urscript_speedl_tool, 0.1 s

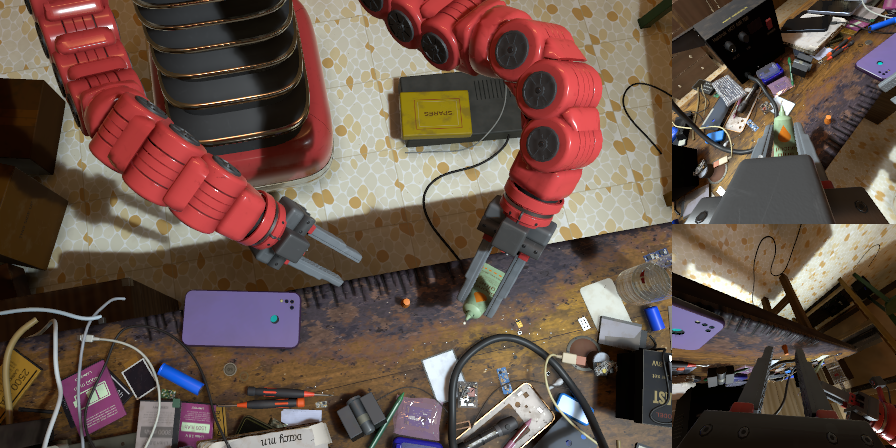R 9 829 146, 68 69 -24, 60 -34 72, 32. L 187 797 96, -28 68 -68, -83 18 53, 29. Camera 888, 0 97 24, 100 0 0

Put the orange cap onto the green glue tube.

speedl(in_tool([-0.096, 0.029, 0.063, 0.31, 0.41, -0.53]), a=5) # right
rq_move(154) # right
speedl(in_tool([0.017, 0.005, -0.054, 0.03, 0.61, 0.35]), a=5) # left
rq_move(169) # left
